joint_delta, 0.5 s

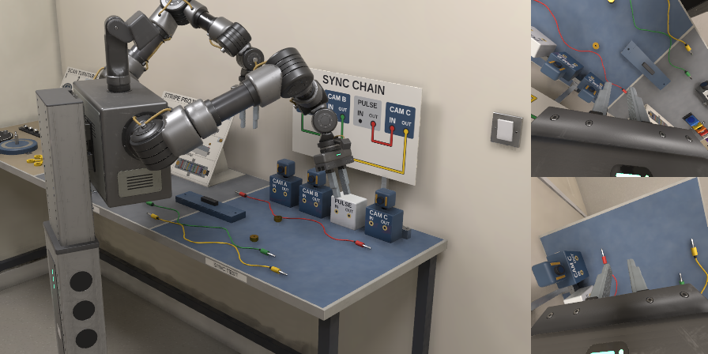R joints 119 11 -136 87 -71 17 51, 602 -276 1003, 10 -36 -93, -96 -26 0, 29. L joints 138 11 -127 105 -49 42 -126, 482 101 1122, -4 -5 -100, -77 64 0, 29. Torso joints 724. Base. Camera -423 -1942 1745, 40 85 -34, 90 -43 0

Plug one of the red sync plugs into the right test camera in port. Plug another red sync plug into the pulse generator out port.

R467475492441509503481500 L431592536547465388897500 B500500500
